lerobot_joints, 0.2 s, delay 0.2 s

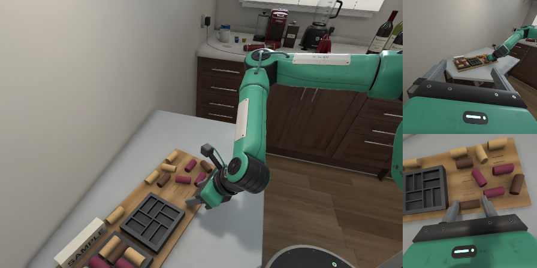R joints 81 20 -105 106 -139 90 114, 595 -57 35, 57 -21 -79, -35 -94 0, 56. L joints -15 38 53 128 114 -73 136, 408 422 295, 68 -72 -13, -73 -67 -12, 110. Torso joints 652. Base. Camera 542 306 554, 10 -77 -63, -99 -16 4
{"right_j1.pos": 81.3, "right_j2.pos": 20.4, "right_j3.pos": -104.8, "right_j4.pos": 106.4, "right_j5.pos": -138.6, "right_j6.pos": 89.5, "right_j7.pos": 113.9, "right_grip.pos": 51, "left_j1.pos": -14.7, "left_j2.pos": 38.4, "left_j3.pos": 52.9, "left_j4.pos": 127.7, "left_j5.pos": 114.0, "left_j6.pos": -73.2, "left_j7.pos": 136.0, "left_grip.pos": 100, "t1.pos": 651.8, "forward.pos": 0.0, "left.pos": 0.0, "turn_left.pos": 0.0}

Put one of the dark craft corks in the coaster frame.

{"right_j1.pos": 81.5, "right_j2.pos": 20.4, "right_j3.pos": -104.6, "right_j4.pos": 106.6, "right_j5.pos": -138.3, "right_j6.pos": 89.8, "right_j7.pos": 113.9, "right_grip.pos": 37, "left_j1.pos": -14.7, "left_j2.pos": 38.4, "left_j3.pos": 52.9, "left_j4.pos": 127.7, "left_j5.pos": 114.0, "left_j6.pos": -73.2, "left_j7.pos": 136.0, "left_grip.pos": 100, "t1.pos": 651.8, "forward.pos": -0.1, "left.pos": -0.1, "turn_left.pos": 0.0}
